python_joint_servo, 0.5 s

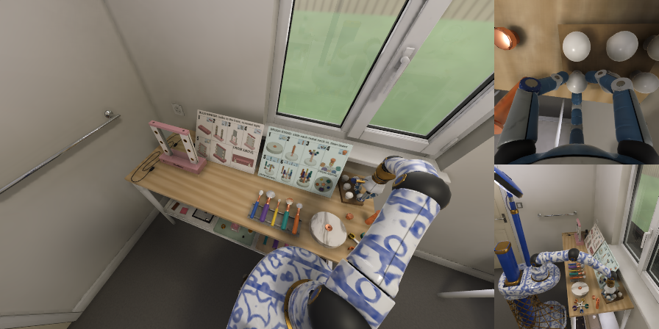R joints 24 63 7 63 -8 54 4, 624 -207 55, 0 -1 -100, 95 -33 0, 31, tips 0 -23 147, 21 12 147, -20 12 147. Torso joints 569. Base. Head 22 50. Camera 12 180 809, 60 24 -77, 38 -93 0
arm.servo_j([0.411, 1.106, 0.122, 1.102, -0.147, 0.937, 0.062])
arm.gripper.move(0.031)
arm.move_thumb(0.000, -0.023, 0.147)
arm.move_index(0.021, 0.012, 0.147)
arm.move_middle(-0.020, 0.012, 0.147)
torso.move(0.569)
base.move(0.000, 0.000, 0.000)
head.move(0.385, 0.871)

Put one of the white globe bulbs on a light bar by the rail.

arm.servo_j([0.411, 1.069, 0.123, 1.113, -0.143, 0.962, 0.062])
arm.gripper.move(0.014)
arm.move_thumb(0.000, -0.011, 0.142)
arm.move_index(0.006, 0.004, 0.140)
arm.move_middle(-0.005, 0.003, 0.140)
